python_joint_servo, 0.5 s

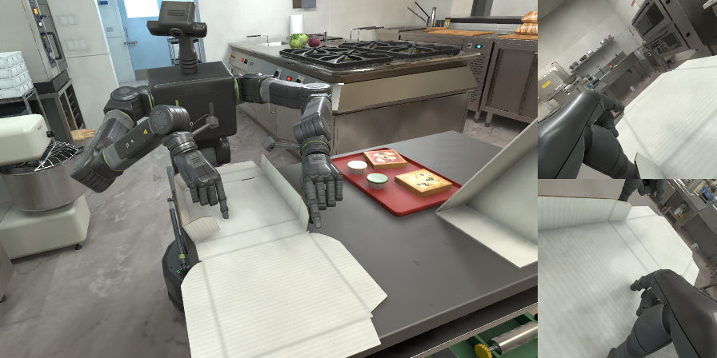R joints 81 22 -50 94 47 -90 31, 613 -65 862, 0 0 -100, 93 36 0, 73, tips 15 -13 123, 15 106 124, 6 44 75, -10 40 66, -21 39 60. L joints 103 22 -90 55 65 -25 27, 823 103 901, 48 -18 -86, -80 31 -51, 72, tips 15 12 123, 15 -105 124, 6 -43 74, -10 -40 66, -21 -39 60. Torso joints 146. Base. Camera 1316 -151 1279, -84 28 -46, 35 94 -6
right.servo_j([1.415, 0.385, -0.867, 1.637, 0.826, -1.570, 0.546])
right.gripper.move(0.073)
right.move_thumb(0.015, -0.013, 0.123)
right.move_index(0.015, 0.106, 0.124)
right.move_middle(0.006, 0.044, 0.075)
right.move_ring(-0.010, 0.040, 0.066)
right.move_little(-0.021, 0.039, 0.060)
left.servo_j([1.802, 0.392, -1.564, 0.957, 1.133, -0.445, 0.475])
left.gripper.move(0.072)
left.move_thumb(0.015, 0.012, 0.123)
left.move_index(0.015, -0.105, 0.124)
left.move_middle(0.006, -0.043, 0.074)
left.move_ring(-0.010, -0.040, 0.066)
left.move_little(-0.021, -0.039, 0.060)
torso.move(0.146)
base.move(0.000, 0.000, 0.000)

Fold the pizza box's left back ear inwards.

right.servo_j([1.404, 0.387, -0.872, 1.638, 0.823, -1.565, 0.546])
right.gripper.move(0.070)
right.move_thumb(0.015, -0.010, 0.124)
right.move_index(0.016, 0.105, 0.125)
right.move_little(-0.021, 0.040, 0.060)
left.servo_j([1.803, 0.379, -1.537, 1.145, 0.842, -0.589, 0.769])
left.gripper.move(0.071)
left.move_middle(0.006, -0.044, 0.075)
